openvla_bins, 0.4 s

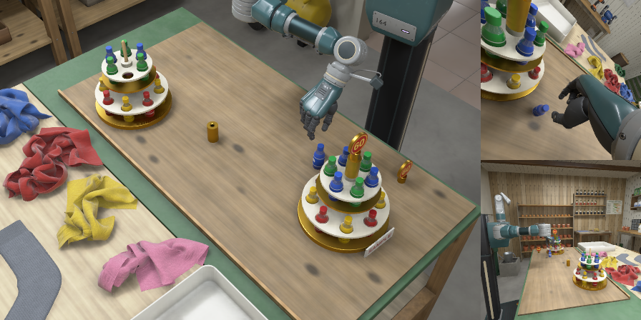R 203 -74 1497, 0 67 74, -74 49 -45, 18, tips 15 24 124, 15 70 126, 6 44 74, -10 40 66, -21 39 59. Base. Camera 1193, 0 -67 -74

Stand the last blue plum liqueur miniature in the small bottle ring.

134 137 135 128 127 128 49 128 128 128 128 128 128 128 128 128 128 128 128 128 128 128 128 128 128
